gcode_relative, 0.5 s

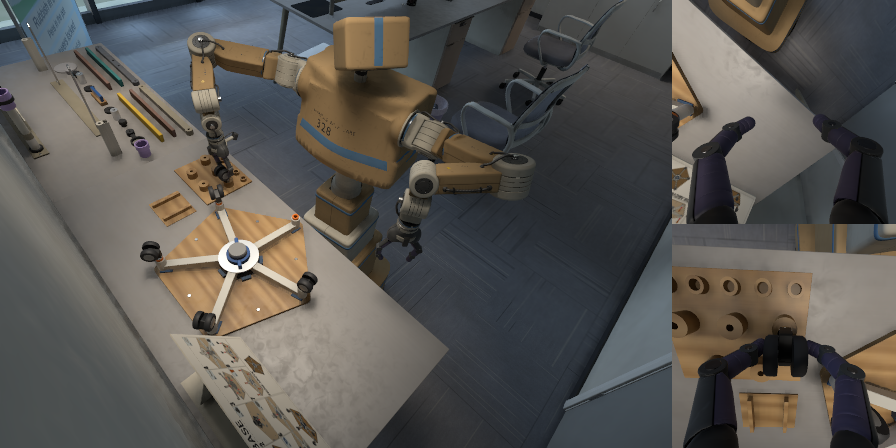R 288 -387 81, -6 1 -100, 16 99 0, 40, tips 0 -27 145, 0 29 146. L 291 363 188, 0 0 -100, -58 82 0, 68, tips 0 42 146, 0 -42 147. Base. Camera 943 523 1067, -56 -32 -76, -59 80 9

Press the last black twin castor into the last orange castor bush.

T1 G91 G1 X-1.9 Y58.3 Z57.9 A1.3 B-1.3 C29.8 S24.8
T1 M100 (index) 0.0 -1.2 -0.8
T2 G91 G1 X-0.1 Y-0.4 Z0.2 A0.0 B0.0 C0.0 S68.0
